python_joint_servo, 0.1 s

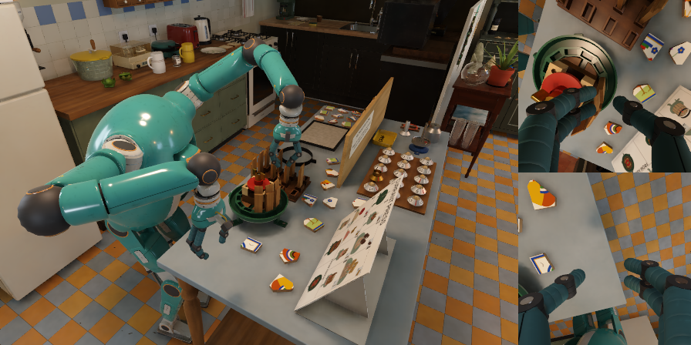R joints 92 105 -60 123 -71 91 -16, 375 -356 185, 1 0 -100, -52 -86 0, 45, tips 0 -32 145, 12 31 147, -12 31 147. L joints 143 43 -111 86 -47 75 68, 488 34 215, -5 -1 -100, 98 18 -5, 19, tips 0 18 146, 12 -18 147, -12 -17 147. Torso joints 436. Base. Camera 622 -883 803, -19 80 -57, 97 24 1
right.servo_j([1.611, 1.827, -1.049, 2.149, -1.240, 1.586, -0.276])
right.gripper.move(0.045)
right.move_thumb(0.000, -0.032, 0.145)
right.move_index(0.012, 0.031, 0.147)
right.move_middle(-0.012, 0.031, 0.147)
left.servo_j([2.493, 0.747, -1.938, 1.499, -0.828, 1.317, 1.183])
left.gripper.move(0.019)
left.move_thumb(0.000, 0.018, 0.146)
left.move_index(0.012, -0.018, 0.147)
left.move_middle(-0.012, -0.017, 0.147)
torso.move(0.436)
base.move(0.000, 0.000, 0.000)

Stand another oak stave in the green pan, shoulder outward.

right.servo_j([1.603, 1.823, -1.055, 2.149, -1.245, 1.580, -0.276])
right.move_thumb(0.000, -0.031, 0.145)
left.servo_j([2.443, 0.841, -1.957, 1.529, -0.893, 1.304, 0.972])
left.move_thumb(0.000, 0.019, 0.145)
left.move_middle(-0.012, -0.017, 0.146)
torso.move(0.438)
